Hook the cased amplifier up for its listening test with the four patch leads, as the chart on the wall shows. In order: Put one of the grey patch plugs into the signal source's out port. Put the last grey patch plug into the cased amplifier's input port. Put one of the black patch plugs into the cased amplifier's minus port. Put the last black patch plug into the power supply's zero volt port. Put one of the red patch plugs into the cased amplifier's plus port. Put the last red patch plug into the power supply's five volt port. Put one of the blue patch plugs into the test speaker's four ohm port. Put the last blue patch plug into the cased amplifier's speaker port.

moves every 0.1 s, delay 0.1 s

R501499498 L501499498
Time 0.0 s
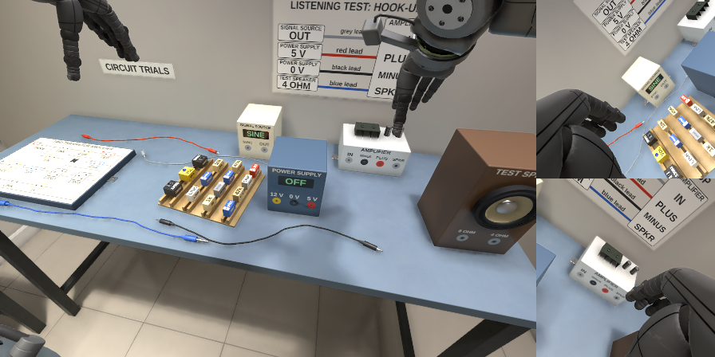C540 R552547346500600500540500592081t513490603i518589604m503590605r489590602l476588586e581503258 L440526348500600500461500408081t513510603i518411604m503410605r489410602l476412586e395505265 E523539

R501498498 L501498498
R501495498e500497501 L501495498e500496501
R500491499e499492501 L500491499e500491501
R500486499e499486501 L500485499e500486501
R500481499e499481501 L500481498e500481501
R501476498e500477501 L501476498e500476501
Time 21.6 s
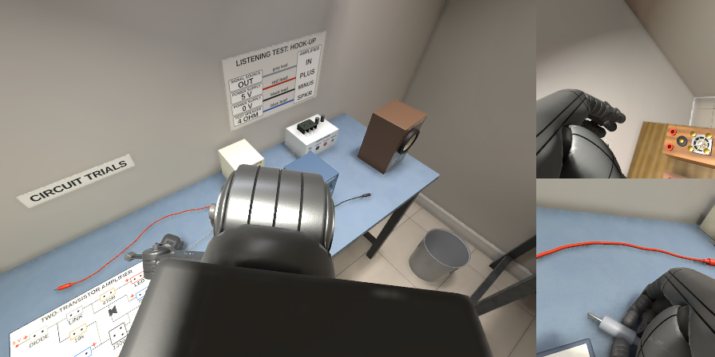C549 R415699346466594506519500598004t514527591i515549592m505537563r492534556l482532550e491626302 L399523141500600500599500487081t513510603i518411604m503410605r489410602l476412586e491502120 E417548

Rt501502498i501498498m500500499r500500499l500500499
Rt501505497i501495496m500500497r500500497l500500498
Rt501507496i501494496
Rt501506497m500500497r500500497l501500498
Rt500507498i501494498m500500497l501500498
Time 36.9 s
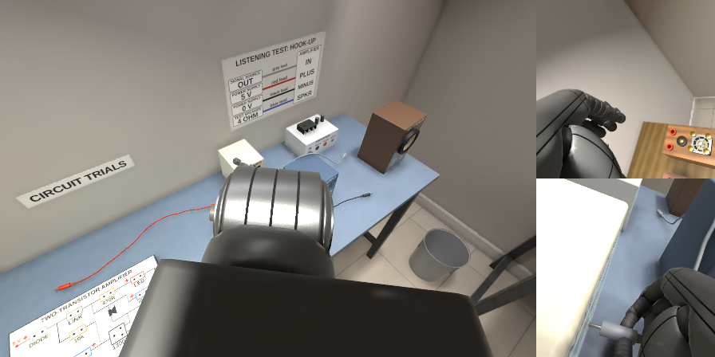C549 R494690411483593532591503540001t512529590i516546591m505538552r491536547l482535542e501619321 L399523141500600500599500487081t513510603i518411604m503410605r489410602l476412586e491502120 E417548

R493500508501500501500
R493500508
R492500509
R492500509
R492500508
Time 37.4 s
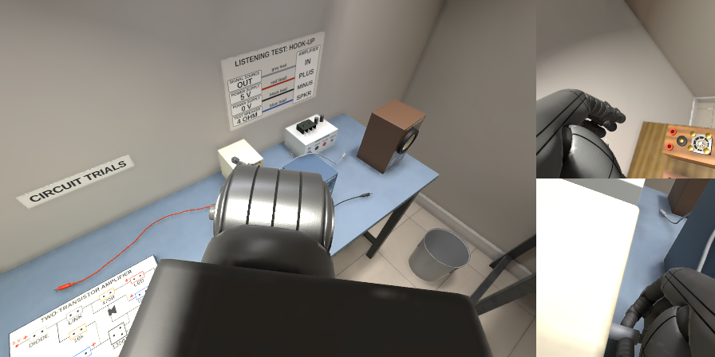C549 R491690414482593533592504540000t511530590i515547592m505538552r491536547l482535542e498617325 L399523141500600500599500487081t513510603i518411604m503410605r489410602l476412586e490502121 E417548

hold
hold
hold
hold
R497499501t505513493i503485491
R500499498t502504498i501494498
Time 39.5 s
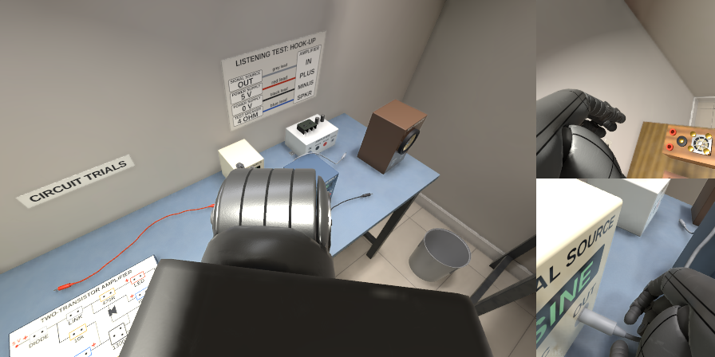C549 R495690409476593529582503557009t514524590i515555592m505536562r492534557l482533550e509621316 L399523141500600500599500487081t513510603i518411604m503410605r489410602l476412586e491502120 E417548

Rm500500501
R500500499
hold
Rr500500499
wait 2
Rt500504500i500495500
hold
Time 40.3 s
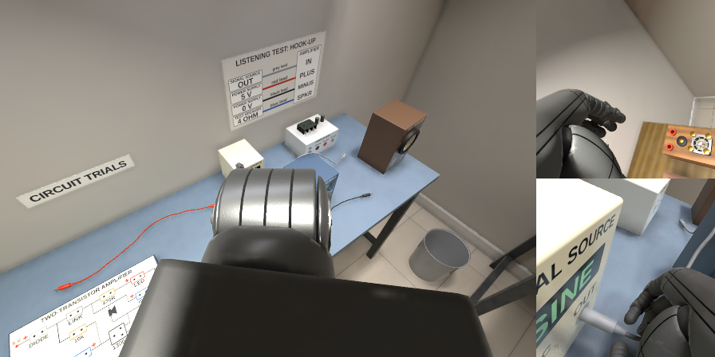C549 R495690408476593529582503557009t514524590i515555592m505536563r492534555l482533550e509621316 L399523141500600500599500487081t513510603i518411604m503410605r489410602l476412586e491502120 E417548

Rt500504500i500495500
Ri500495500
Ri501495500
Rt500501500i501495500
Rt500503500i500499500
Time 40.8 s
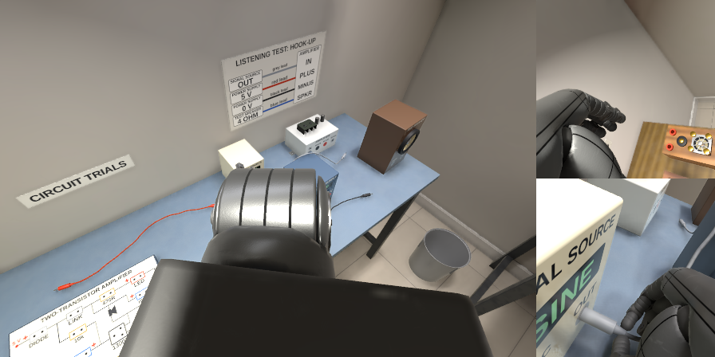C549 R495690408476593529582503557000t514529591i516547592m505536563r492534555l482533550e509621316 L399523141500600500599500487081t513510603i518411604m503410605r489410602l476412586e491502120 E417548

Rt500504500
Rt500504500
Rt500502500
Rt501503498i501495497m500500499
Rt501503497i501494497m500500498r500500498l500500499
Rm500500497l500500498
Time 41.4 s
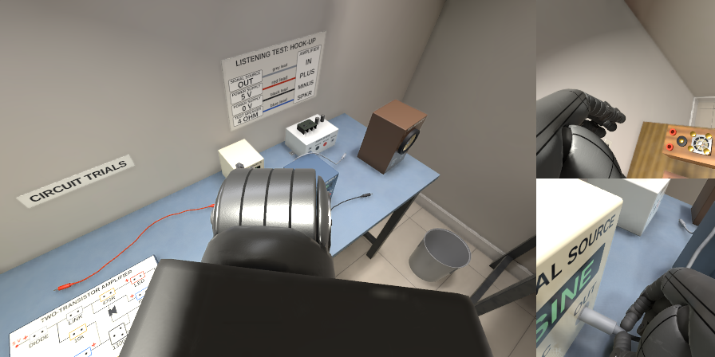C549 R495690408476593529582503557000t515532590i516546592m505536562r492534555l482533550e509621316 L399523141500600500599500487081t513510603i518411604m503410605r489410602l476412586e491502120 E417548

Rr500500498
Rt500505498i501495498m500500498r500500498l500500498
Ri501494497m500500498
Rt500506497m500500497r500500498l500501498
Rt501507497i502493496
Rt501508496i502492495m500500498r500501498l500501498
Ri501491495m500500498
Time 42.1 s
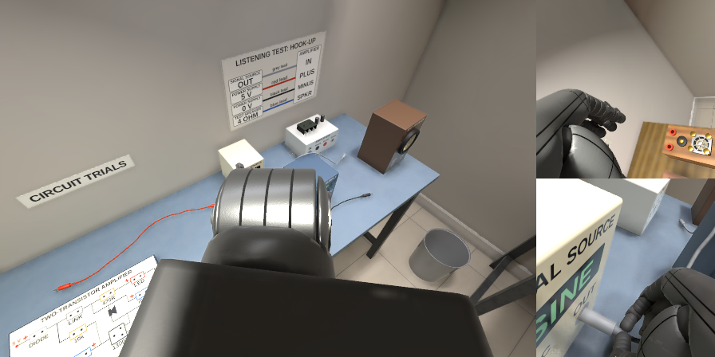C549 R495690408476593529582503557000t515532590i516546592m506537557r492534551l482534546e509621316 L399523141500600500599500487081t513510603i518411604m503410605r489410602l476412586e491502120 E417548

Rt501509495i500490494r500501498l500501498
hold
Rt501510494i498489492m500501498r500501498
Rt501507496i501492495l500500499
hold
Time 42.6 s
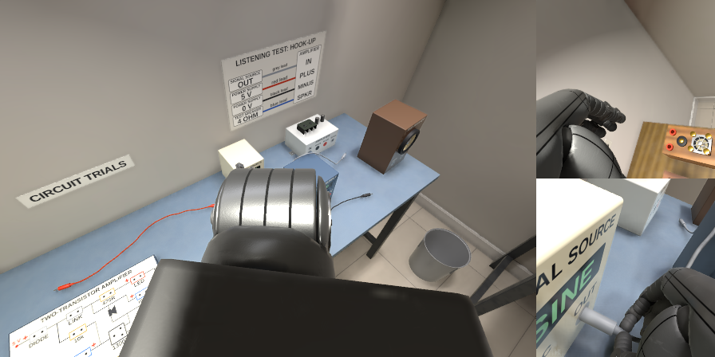C549 R495690408476593529582503557000t514532590i516545592m506537554r492535548l482535544e509621316 L399523141500600500599500487081t513510603i518411604m503410605r489410602l476412586e491502120 E417548

Rr500501499
Rt502508496m500500499
R500500500i502491495
R499500501
R498500503
R496500505t502509496i502491494
R494500507t502510495i502490493
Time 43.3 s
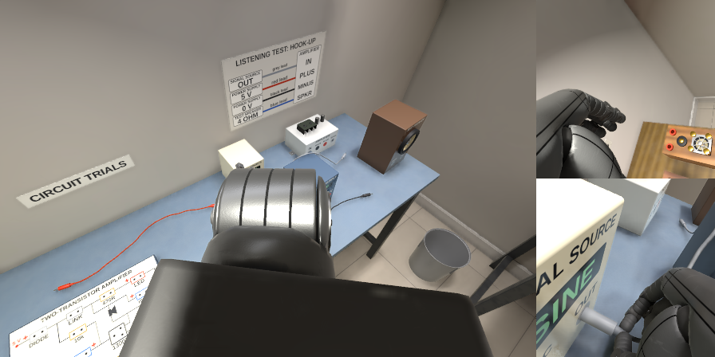C549 R495690409476593529582503557000t514532590i516545592m506538553r492536547l481535543e509621316 L399523141500600500599500487081t513510603i518411604m503410605r489410602l476412586e491502120 E417548

R493500508i502489493
R493500508
R493500509
hold
hold
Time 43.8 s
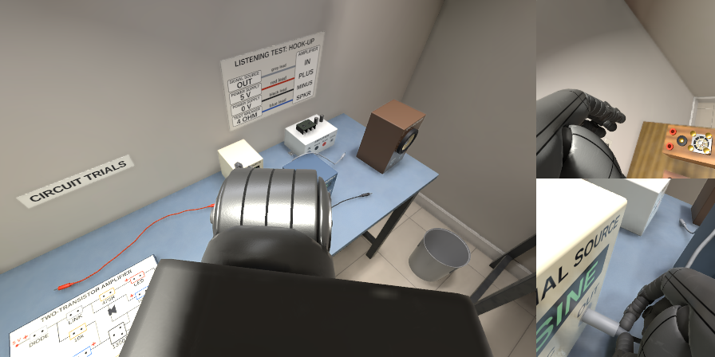C549 R493690410477593529583504556000t513532590i516546593m506538553r492536547l481535543e506621319 L399523141500600500599500487081t513510603i518411604m503410605r489410602l476412586e490502121 E417548

hold
R497500502
R501500497t503506497i501493495m500500502r500499501l501500501
R501500496t502498500i499502498m500500505r500498505l501498503
Rt501492501i498508499m500501507r500499505l501498506
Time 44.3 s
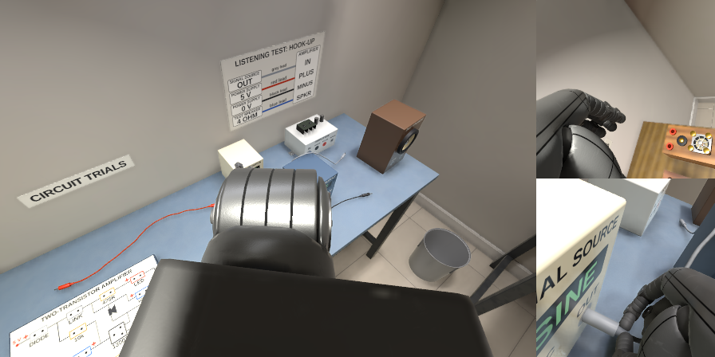C549 R494690409476593529582504557000t513533590i517546593m506537554r492536548l482535544e508621316 L399523141500600500599500487081t513510603i518411604m503410605r489410602l476412586e491502120 E417548

Rt501491501i498508499m500499507r500499503
R501499498i498507500m500499505r500500502
Ri499503500r500500503
R502499499r500500502l500500501
R503494497i500499500r500500502l500500501
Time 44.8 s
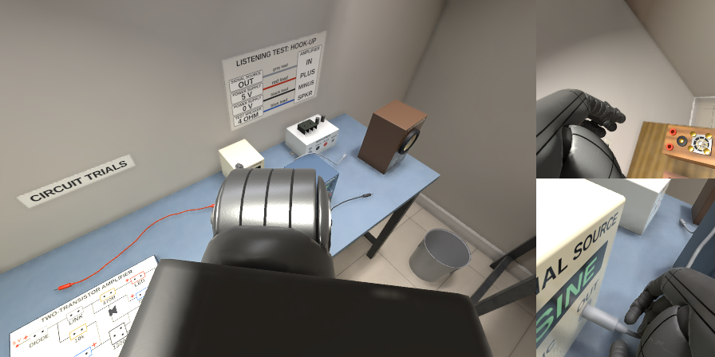C549 R495690408476593529582503557009t515524591i514556592m506536562r492534554l482533549e509622315 L399523141500600500599500487081t513510603i518411604m503410605r489410602l476412586e491502120 E417548

R505488494
R509478489
R511472486t500501500e523504480
R512472486e523503482
R509477488e518501486
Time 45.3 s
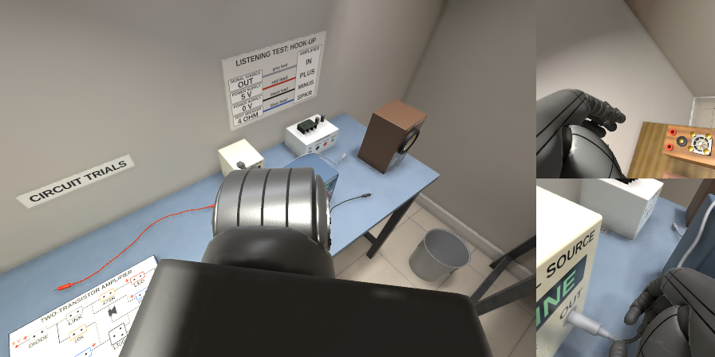C549 R497683404476593529582503557009t515524591i515555592m506536562r492534555l482533550e516623309 L399523141500600500599500487081t513510603i518411604m503410605r489410602l476412586e491502120 E417548

R506486493
hold
hold
hold
hold
